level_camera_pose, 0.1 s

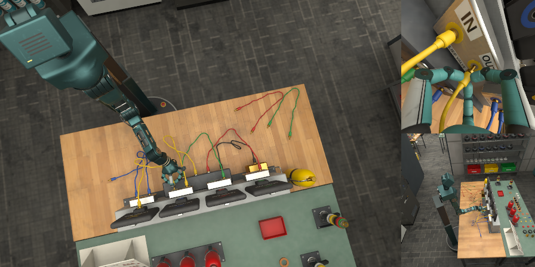R -157 1331 -110, 13 50 -85, -80 -45 -39, 15, tips 0 -18 136, 12 7 135, -14 8 136. Base. Camera 1482, 0 99 14, 100 0 0
R461833222513550415420455461015t500500500i500500500m500500500 B500500500

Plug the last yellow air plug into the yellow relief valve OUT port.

R461832222511549414420453463000t500508494i499501500m510490490
